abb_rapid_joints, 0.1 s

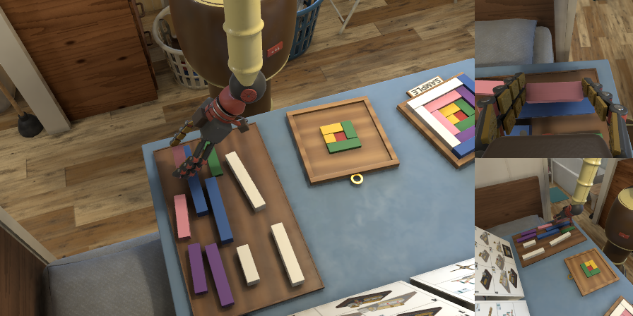R joints 35 34 30 104 90 -42 -16, 341 -446 90, -27 -63 -73, -91 41 -1, 88. Torso joints 398. Camera 966 -683 1046, -46 30 -84, 62 78 -6
MoveAbsJ [35.2,34.3,30.4,104.0,90.3,-41.9,-15.5], vmax, fine, tool0;
g_MoveTo 88.1;
Set_torso [398.1];

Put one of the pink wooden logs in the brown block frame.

MoveAbsJ [28.1,35.4,28.7,103.9,98.5,-43.4,-16.6], vmax, fine, tool0;
g_MoveTo 79.6;
